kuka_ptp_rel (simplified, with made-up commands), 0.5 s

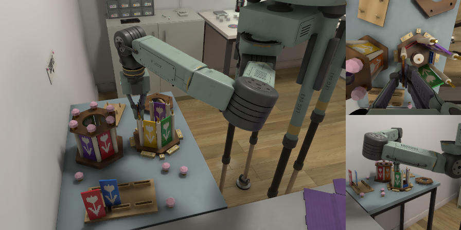R joints -35 100 75 118 73 97 31, 596 -177 126, 0 -1 -100, -90 44 0, 3. Torso joints 619. Base. Camera 958 420 617, -53 -61 -59, -76 66 -1

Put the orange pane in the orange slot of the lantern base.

PTP_REL {A1 0.04, A2 -0.16, A3 0.59, A4 0.50, A5 0.73, A6 -0.22, A7 0.19}
GRIP(0.0)
